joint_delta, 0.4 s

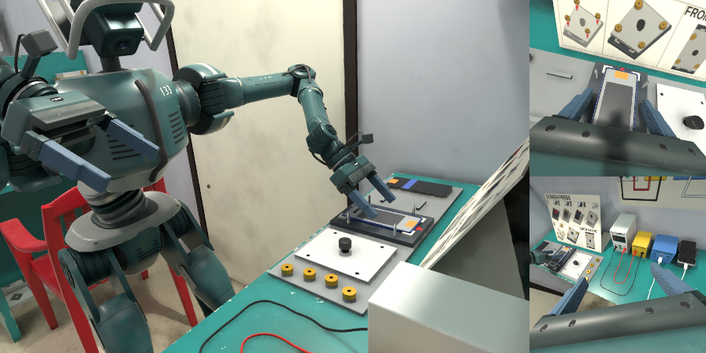R joints 57 62 -16 141 -100 87 33, 395 -195 1112, 70 40 -59, 52 -85 4, 110. L joints 97 77 -121 124 -152 46 77, 490 328 856, 73 -1 -68, -1 -100 0, 86. Torso joints 333. Base. Camera 810 -392 1234, -64 68 -35, 75 65 -10

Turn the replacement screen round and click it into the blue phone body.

L591543525402859541158500 B500500500
